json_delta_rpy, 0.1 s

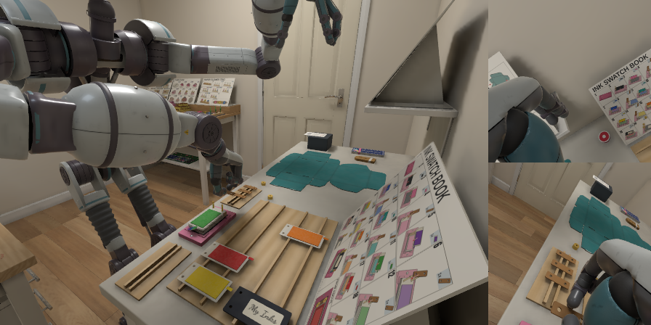R 513 53 70, -1 0 -100, 8 100 0, 2, tips 24 39 134, 27 69 135, 9 54 81. L 659 240 496, 0 0 -100, -100 0 0, 119, tips 22 14 152, 30 -130 154, 6 -130 154. Base. Camera 906 -455 412, -51 78 -36, 84 54 -2

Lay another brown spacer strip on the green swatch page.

{"right": {"position": {"x": 3.5, "y": -8.9, "z": -2.0}, "grip": 0.00}}
